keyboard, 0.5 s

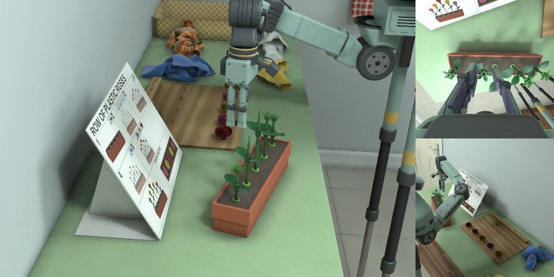R 90 578 1285, 0 100 0, 35 0 94, 33. Base. Camera 806, 1 44 90, 100 -3 0

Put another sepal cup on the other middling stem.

> d5 r3 s9 e1 x33
